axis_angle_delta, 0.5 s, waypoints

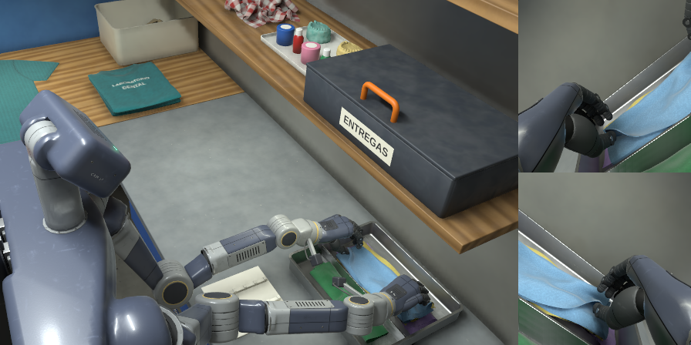R 752 -111 60, 54 10 -84, 82 16 55, 17, tips 15 31 124, 21 64 126, 3 63 126, -14 66 123, -29 67 110. L 734 94 58, 54 -5 -84, -84 7 -54, 16, tips 15 -31 124, 22 -62 125, 3 -62 125, -14 -64 122, -28 -69 111. Base. Camera -3 -712 1126, 38 69 -62, 89 -45 4

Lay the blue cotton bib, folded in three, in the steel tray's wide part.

right position: -0.1 0.0 0.0; gripper: 3.1; thumb: 0.0 -0.8 0.0; index: 0.0 0.7 -0.1; middle: 0.1 0.7 -0.1; ring: 0.2 0.4 -0.2; little: 0.1 0.5 -0.1
left position: -0.1 0.0 0.0; gripper: 3.0; thumb: 0.0 0.6 0.1; index: 0.0 -0.7 0.1; middle: 0.1 -0.9 0.0; ring: 0.0 -0.5 -0.1; little: 0.1 -0.3 -0.1
base: 0.0 0.0 0.0
